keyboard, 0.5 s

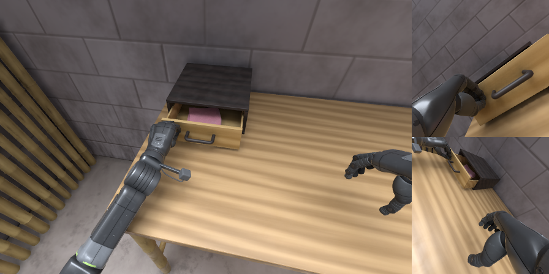R 342 394 212, 0 100 0, -29 0 96, 73, tips 15 3 124, 21 90 125, 4 91 125, -12 91 122, -27 91 109. L -107 483 479, 15 66 74, -13 75 -64, 0, tips 15 -43 123, 21 -53 125, 4 -49 125, -12 -51 122, -28 -53 109. Base. Head 11 43. Camera 556, -1 72 69, 100 1 0

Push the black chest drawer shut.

L> d6 f1 w32
